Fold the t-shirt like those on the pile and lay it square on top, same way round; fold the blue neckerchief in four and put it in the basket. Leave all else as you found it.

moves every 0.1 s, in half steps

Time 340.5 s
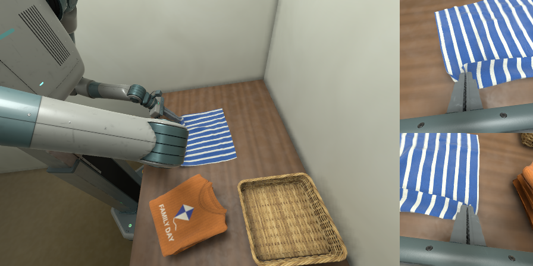C552 R453681356555583503506500400002e470578308 L449681418558582503507500400005e328611432

R496498493500500500522 L497500506500500500522
R493498490 L496500510
R493498487499502501512 L493500513500500500512
R492498488 L488498511
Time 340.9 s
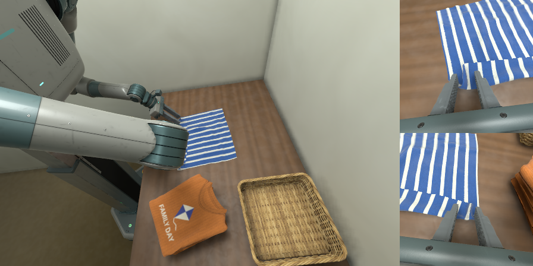C552 R453680354555584502506499400036e470578307 L448681420557582503507500400036e327611433

R492496488 L487496510
R488492490 L486492505501500501500
R485484490500500503500 L484484504500500503500
R482474490501498504500 L480472502500500506500
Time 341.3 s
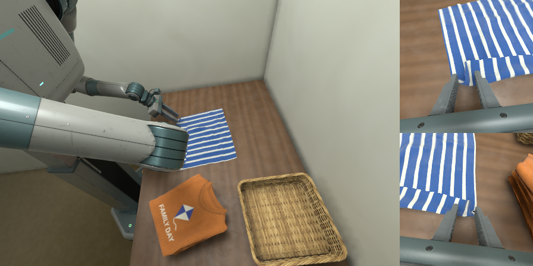C552 R451679353554584502506499400036e470578306 L446680421557582504507500400036e326610434

R480464491500498506503e508490473 L477462502498500507503
R478458491501498507500e504496460 L476456501500500508500
R478454494500500508500e500502453 L477454502500500508500
R480458494500500508500e501498463 L480458499500500508500
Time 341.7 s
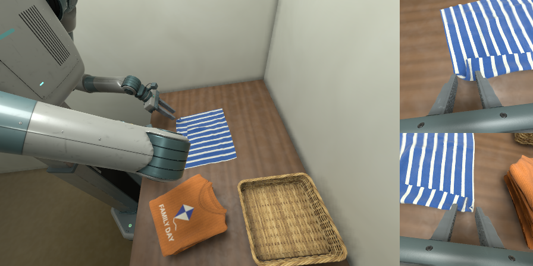C552 R447672351550587503506499400039e471577300 L442672422552585503507499400039e324608436

R486466497 L484466501501500507500
R490478498500500503500 L489480500
L494490500500500503500
hold
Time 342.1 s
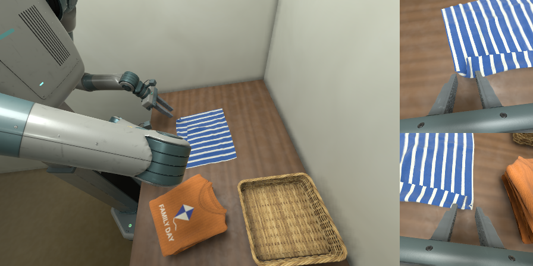C552 R446668351548588503506499400039e471576297 L440669422550587503507500400039e324608437

hold
hold
R503500500499496501500 L500500500500496500500
R506502500499492501500 L504502502499490501500
R508504500497486503500 L507502502494486503500
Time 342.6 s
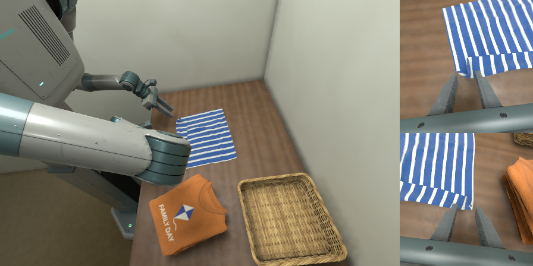C552 R446669351547588503508499400039e472575297 L441669422549587504509499400039e324608436

R511504500496482504500e508486482 L510504502493482504500
R514506500494478506500e505488470 L511504503494478506500
R516506499494476506500e501494458 L514506503494474506500
R517508500493472507500e500494456 L514506503493472507500
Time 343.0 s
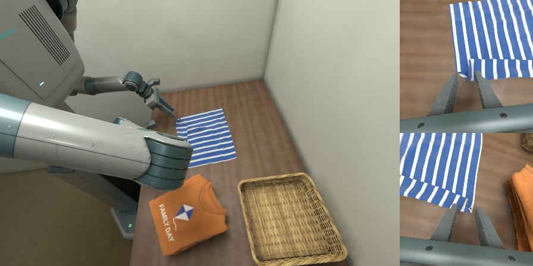C552 R449670351544590506520496402039e473573293 L443670423546588506521496402039e328612429

R520508501493470507500e501492455 L515508505493470507500
R521508502493466507500e501488458 L517508506491468508500
R524508502493466507500e502486459 L520508506490466507500
R524510502491464508500e502484462 L521508508490464507500
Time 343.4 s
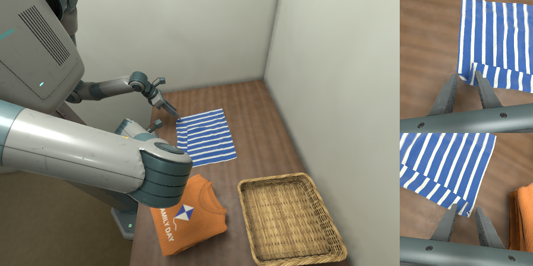C552 R453671352539592509539493408039e473571286 L446672424541591510539492408039e334616420

R525510501488462508500e504482466 L521510508490462510500
R527510502490460510500e504480469 L521510508490460510500
R527510502490458510500e505480473 L524510508490460510500
R527512502490458510500e506480478 L522510509490458510500
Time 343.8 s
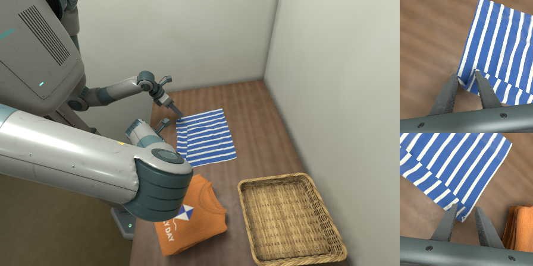C552 R457674352531594511559490420039e473568281 L450674425533593512560489421039e344620410

R528510504490458510500e506480483 L524510508487458510500e569522468
R530510502490458510500e507480487 L522510509487458510500e567522489
R528512504490458510500e507480493 L522512509487458510500e568520496
R528512504488458508500e507482499 L522512509488458511500e568520499
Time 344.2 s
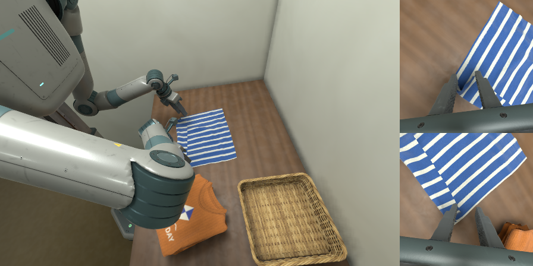C552 R463676352523597512578489438039e475565279 L455676426525596513578488439039e355624406

R527512502488458508500e507484502 L524510508488458511500e568516502
R527510502488458508500e507486504 L524510508490458510500e566514500
R527510502490458510500e507488507 L524510508488460508500e564514503
R525510503490460510500e505492509 L522510506488460508500e561512509
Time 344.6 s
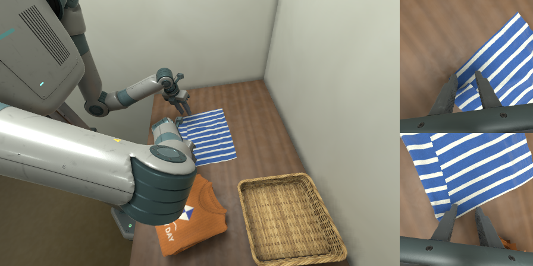C552 R468678353515598510591490461039e476563279 L459678428516598511592490461039e366627405

R525510503491460508500e504496510 L521508508488462508500e561510503
R524510502491462508500e501502510 L520508509490464510500e560506493
R524508502490464507500e500506508 L518508508490466510500e558504483
R523508501490468507500e498510510 L520508506491466508500e556502483
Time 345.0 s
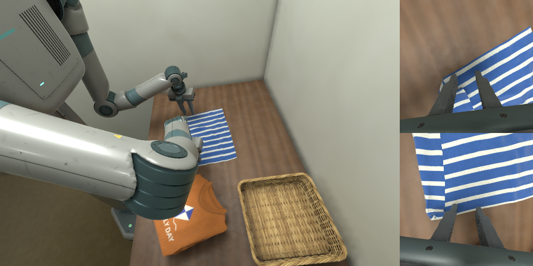C552 R472680353507599507598494483039e476562281 L463680429508599507598493483039e376628405

R520508501491470505500 L518508505491468505500e547504500
R518508502494472506500 L515506505491472505500e538504517
R516506502494474506500e504500518 L511504506494476506500e533504518
R514504503494476506500e498508513 L511504506494478506500
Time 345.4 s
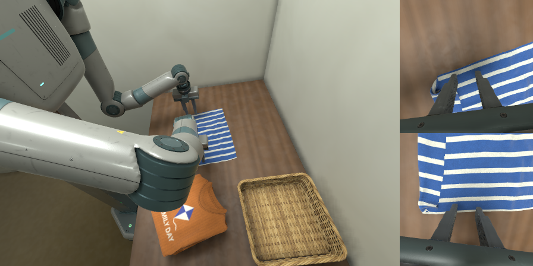C552 R476682353503600503600497501039e477562284 L466682430503600503600497501039e383629406

R511504500494480506500e496514507 L510504504496480504500
R510504499496484504500 L507504502496484504500
R507502499496488501500 L506502500496488501500
R503500500 L503500500
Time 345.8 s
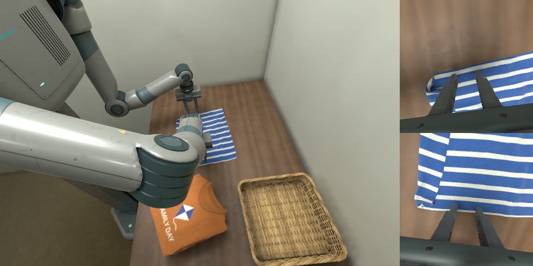C552 R478683354500600501599500512039e476564286 L468682431500600501599499512039e387629405

hold
hold
hold
R497502500 L500502500
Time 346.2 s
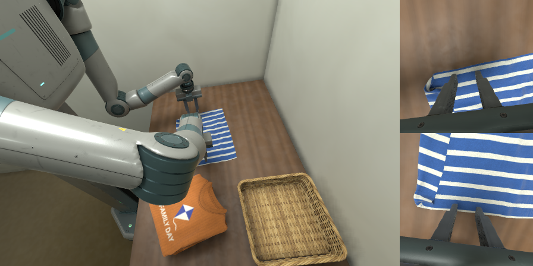C552 R478683354500600500599500513039e476564286 L468683431501600500599499513039e388629405

R497508500 L500508500
R497516500 L500516500
R497520500 L499520501
R494522500500502500500 L499522501
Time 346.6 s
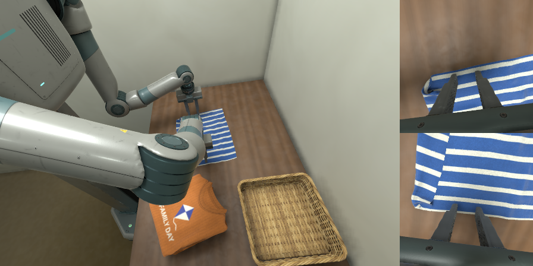C552 R478686354500600500599500513039e476565287 L468685431501600500599499513039e388629405

R494522500 L499520501500502500500
R494518500 L500518500
R497514500 L500514500
hold
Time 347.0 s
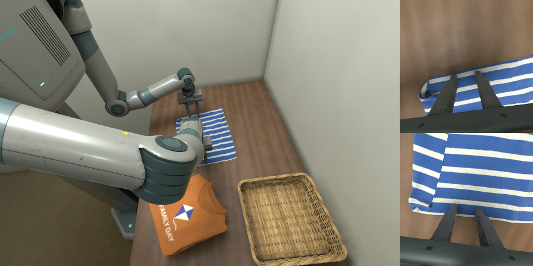C552 R478689354500600500599500512039e475568288 L469689431500600500599500512039e387629405

hold
hold
R497504500500500500494 L499502501500500500494
hold
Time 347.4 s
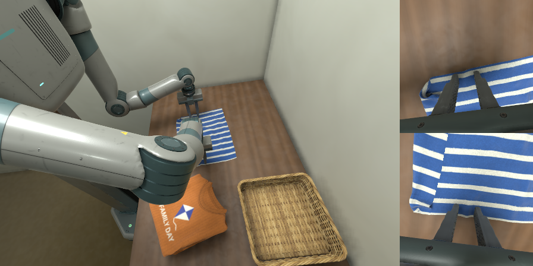C552 R478689354500600500599500512033e475568288 L469689431500600500599500512034e388629405

hold
hold
R497504500501500501495 L499502499500500500495
hold
hold
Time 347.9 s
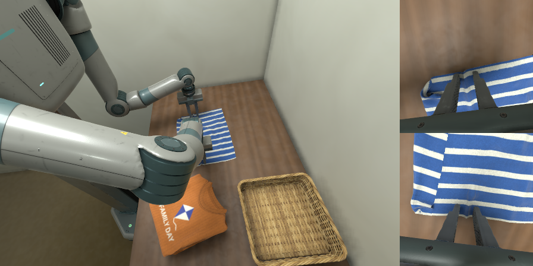C552 R478689354500600500599500512029e475568288 L469689431500600500599500512029e388629405

hold
R497504497500500500495 L500502500500500500495
hold
hold
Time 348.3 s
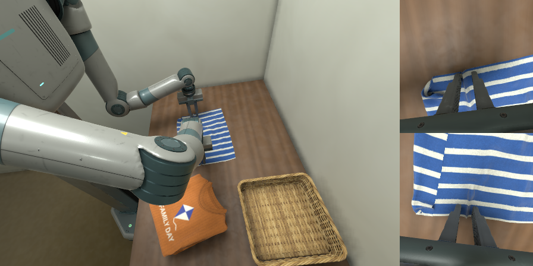C552 R478689354500600500599500512024e475568288 L469689431500600500599500512024e388629405

L497502500
R497504497500500500494 L497502500500500500494
hold
hold
hold
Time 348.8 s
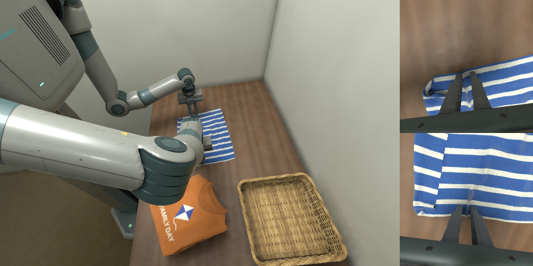C552 R478689354500600500599500512018e475568288 L469689431500600500599500512018e388629405

R497504497500502500495 L499502499499500499496
hold
hold
L497502500500500500500
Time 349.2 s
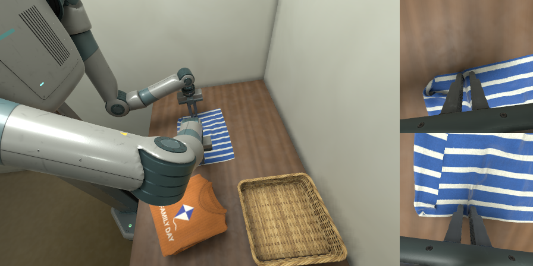C552 R478689354500600500599500511014e475568287 L469689431500600500599500512015e388629405

R499504499500500500496 L497502500500500500495
hold
hold
hold
R497504497500500500496 L500502500500500500497
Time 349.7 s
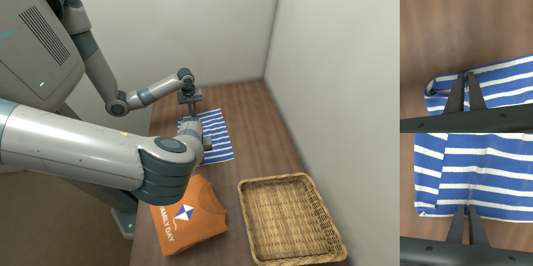C552 R478689354500600500599500511005e475568287 L468689431500600500599500512004e388629405

hold
R496504498500500500503 L500502500500500500503
hold
R496504498500500500495 L499502499500500500495
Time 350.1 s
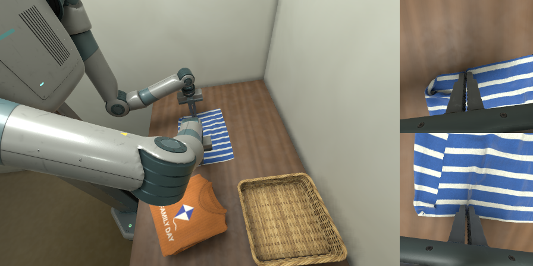C552 R478689354500600500599500512004e475568287 L469689431500600500599500512004e388629405

hold
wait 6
R497496497 L500494500500500497500
R496488498500502497500 L503486503500502497500
R497476500 L504476504500502494500
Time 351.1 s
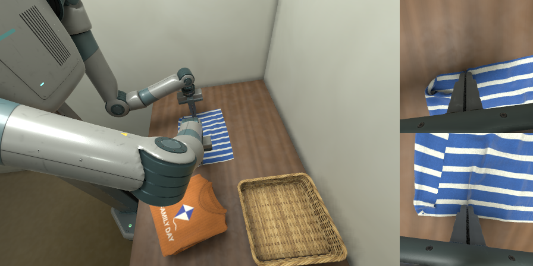C552 R478688354500600500599500511002e475568287 L469688431501600500599499512002e387629405

R497466503500504494500 L507466504500504494500
R499460501502504493500 L507460504502504493500
R496458501502506493500 L510456504502506493500
R496454501500506492500 L513454505502506493500
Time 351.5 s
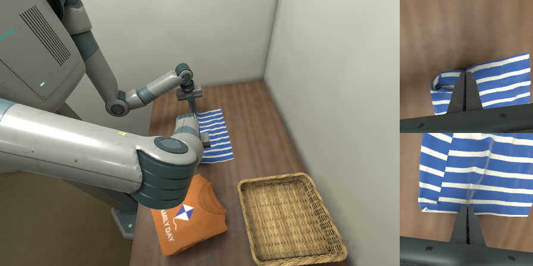C552 R478682354504600501600496509002e476565285 L470682432505600501599495509002e387629406

R497452503500506492500 L515452505500506492500
R497452503500506492500e510472496 L517452506500508492500e511500517
R497454503500508492500 L517454506500508492500
R494456503499508493500 L517456506502508493500
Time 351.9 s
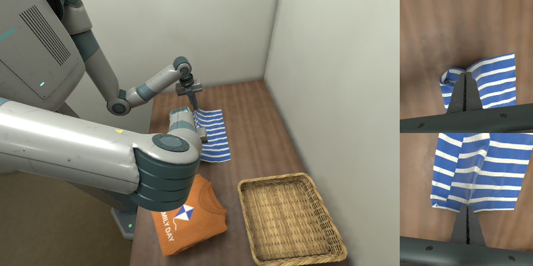C552 R477674355509600501599491505002e477560283 L473674433510600501599490505002e388629408

R496458504500508494500 L517458503499508493500
R494460506500510494500 L518460502500510494500
R493464507500512494500 L521462502500512494500
R490464507499514493500 L524464502500514494500
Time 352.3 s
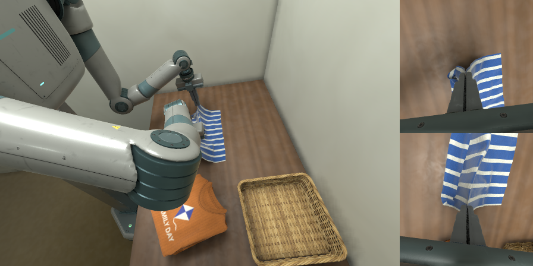C552 R477667356513599500599487499002e478558283 L477667434513599500599487499002e391629410

R488464511499514493500 L527464502499514493500
R487462512499516493500 L531462501497516494500
R484462515497520494500 L534462501497520494500
R484462515497522494500 L538462500497522494500
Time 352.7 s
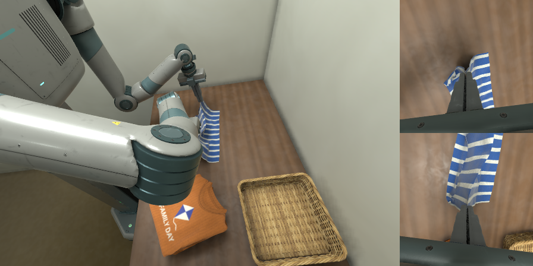C552 R475661358517599498598483490002e479557285 L482661434517599498598483490002e396629413

R483464517497524494500 L541462500499524493500
R481464518499524496500e505494528 L542462498499524493500
R478464518499524496500 L544462500499524493500
R480464519499524493500 L542464498497524494500
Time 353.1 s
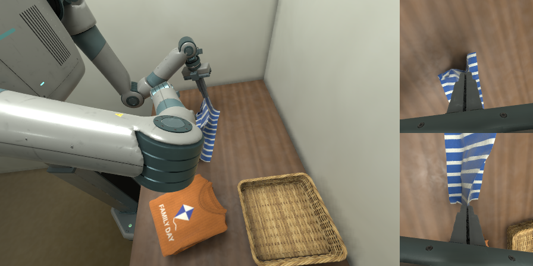C552 R472655361519598494595480476002e480556289 L490655434520598494595480476002e404628418

R478464521499524493500 L542464498497526494500
R478466521497526494500 L542466498497526494500
R478468518499526496500 L542466498500526494500e546488537
R478470518499524496500 L540468498500524494500e543488545
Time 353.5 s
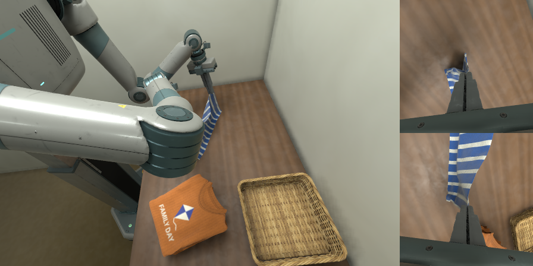C552 R469649365521597490590477462002e480557295 L498649434521597490590476462002e411626424

R480472516499522496500 L538470497499522496500e540486548
R481474518499522496500 L535474497497522494500e537486545
R483476517499520496500 L534474498497520494500e534484536
R483480514499518496500 L530478497499518496500e532486528
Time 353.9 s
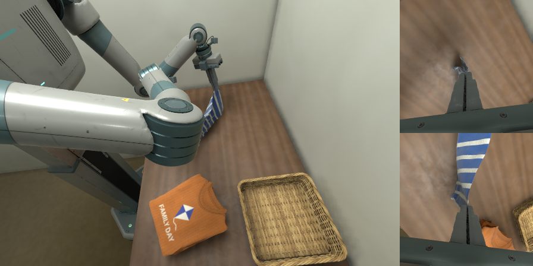C552 R466645368522597487583474451002e480557300 L504645434522597486583474451002e417624431

R486482511499516496500 L527480496499516496500
R486486508499514499500 L521484496500514497500
R489490505499510499500 L517488498500510497500
R491492503500506500500
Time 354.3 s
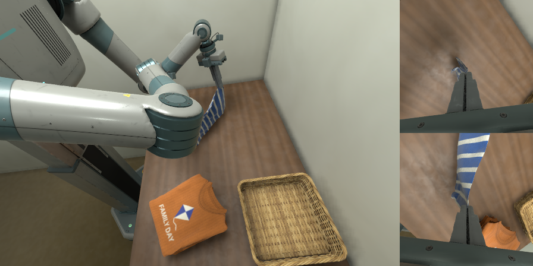C552 R464642370522596484578473444002e479558304 L509642433523596484578472444002e422622434

hold
hold
hold
hold
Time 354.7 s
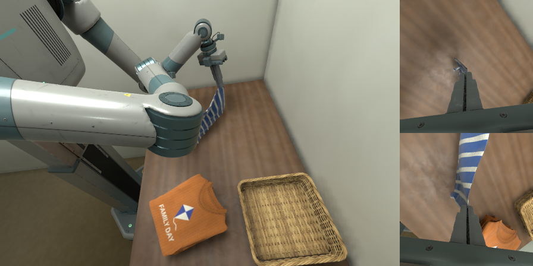C552 R463642370522596484578473443002e479558305 L509642433523596484578472444002e422622435

hold
hold
hold
hold
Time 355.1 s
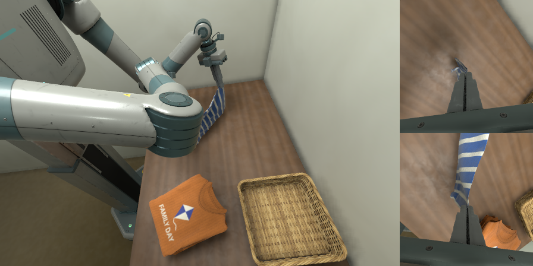C552 R463642370522596484578473443002e479558304 L509642433523596484578472444002e422622435

hold
hold
hold
hold
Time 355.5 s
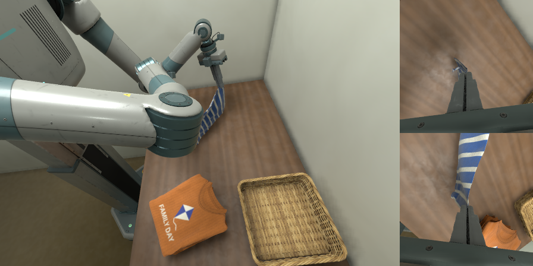C552 R463642370522596484578473443002e479558304 L509642433523596484578472444002e422622435

hold
hold
hold
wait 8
R499506499 L499504499
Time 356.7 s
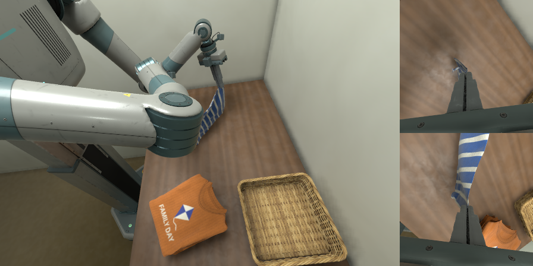C552 R463642370522596484578473443002e479558304 L509642433523596484578472444002e422622435

R500514497 L499512499501502501500
R499522496501500501500 L501520499
R499524493 L503524497503500503500
R503524492503500503500 L506522494503500503500
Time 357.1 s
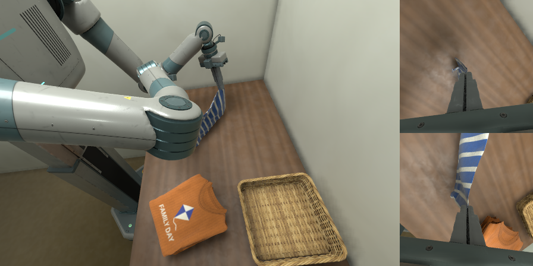C552 R463645370521596484578474443002e479560304 L510645434522596484578473443002e422622435

R509520489504500504500 L510520490504500504500
R516518485506500506500 L516516488504500504500
R520516481506500506500 L520514484506500506500
R523516478506500506500 L523514478506500506500
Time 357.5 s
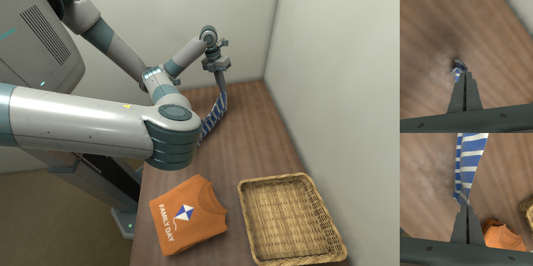C552 R466649368518597487579477443002e478561299 L512649432519597487578477443002e424621433

R526518478506500506500 L527516477506500506500
R527522477506500506500 L527520477504500507500
R529528475506500506500 L530526477506500506500
R530534474506500506500 L530532474506500506500
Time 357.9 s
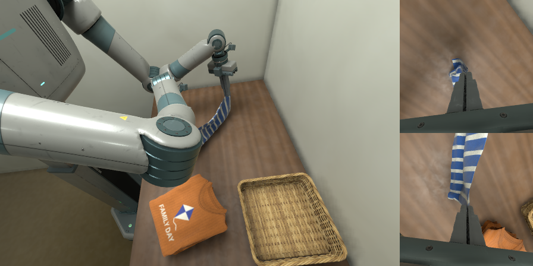C552 R471653364515598490580482442002e478562292 L518653428514598489579482442002e430620431

R533540471506502506500 L532538473504500504500
R535542473506500506500 L533540471504500504500
R536544471506500506500 L533542471504500504500
R535544473506500506500 L535542473506500506500
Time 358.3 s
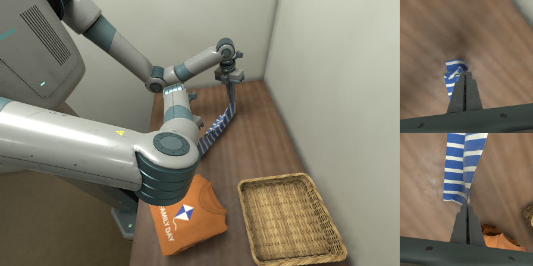C552 R477660359511599492580487441002e476564285 L524660423511599492580486442002e434618427

R533544471506500506500 L535542473506500506500
R533544474506500506500 L535542473506500506500
R535544473506500506500e492510480 L535544473504500504500
R535544473506500506500 L535544473504500504500
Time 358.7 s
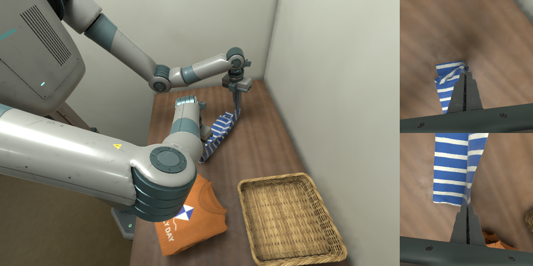C552 R483668355507600495580492441002e474566281 L530668419507600495580492441002e441614424

R533542474504500504500 L533542474504500504500
R530542477504500504500 L532540475504500504500
R529540475504500504500 L529538475504500504500
R529538475504500504500 L527536477504500504500
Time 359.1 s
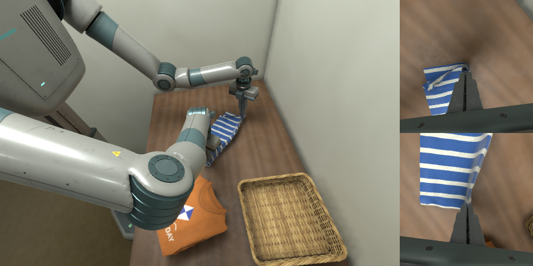C552 R489676351503600498581496441002e473569278 L536676414503600498581496441002e448610420

R527536477504500504500 L527534479504500504500
R525534479504500504500 L526532481
R523530484 L523530481503500503500
R520526484503500503500 L522526482503500503500
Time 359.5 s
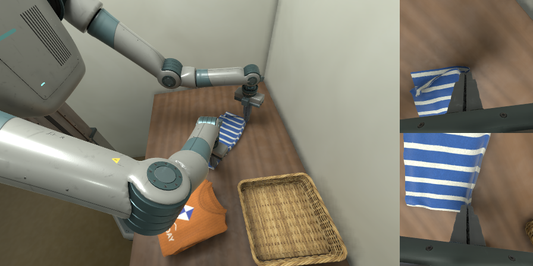C552 R494682347500600500581500441002e471571277 L541682411501600500581499441002e455604417

R519522485 L519520485
R515520486503500503500 L516516488501500501500
R512514489 L510512490501500501500
R507508493 L507506493
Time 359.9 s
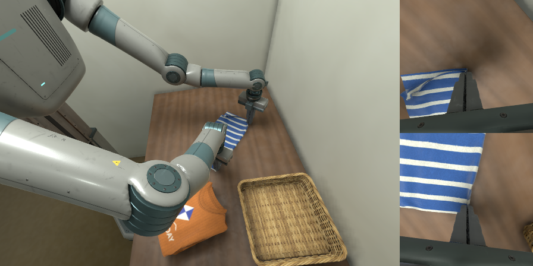C552 R497686344499600501581502441002e470573277 L544686409499600501581501441002e462598415

hold
hold
hold
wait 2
L494496500
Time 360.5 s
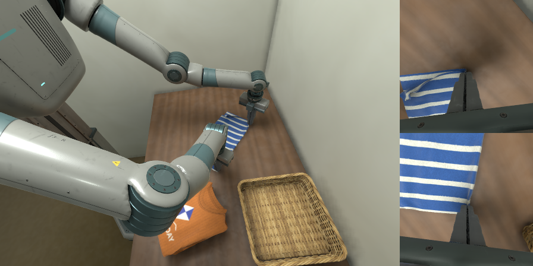C552 R498687344499600501581502441002e470573277 L545686408499600501581501441002e463597414

hold
hold
hold
hold
L500496497500500500511
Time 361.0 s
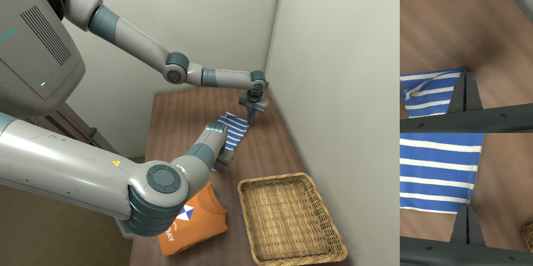C552 R498687344499600501581502441002e470573277 L545686408499600501581501441002e462597414

L504496493500500500524
L510496490
L510496490
L510488490
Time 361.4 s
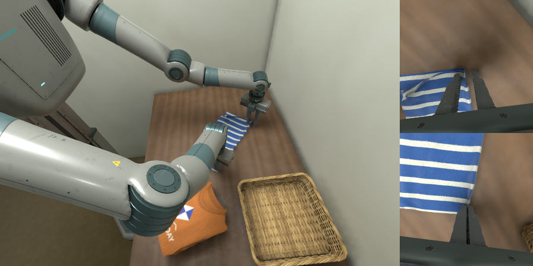C552 R498687344499600501581502441002e470573277 L547686407499600501581502441026e465594413

L506476492
L504464493
L502456496
L497452500499506496500
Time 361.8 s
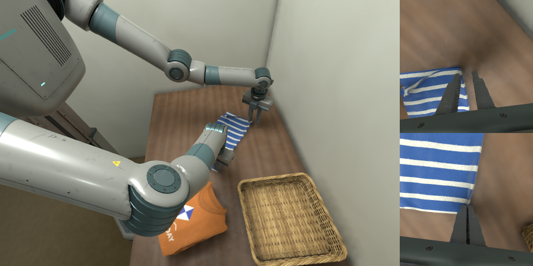C552 R498687344499600501581502441002e470573277 L548681406499600501581501441026e466594413

L490450501497512494497
L483456505496520493500
L480462505494526494500
L477478505497528497500
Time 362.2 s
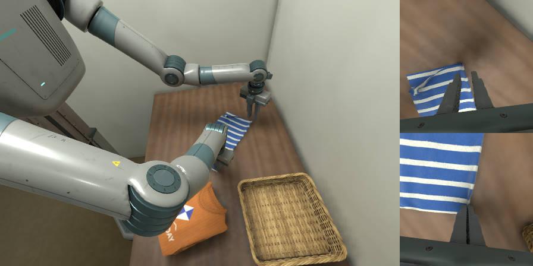C552 R498687344499600501581502441002e470573277 L546674406503600498573497432023e459601415

L476488506500528500497
L473498506503530500500
L470498506504532502500
L464500506506534500500
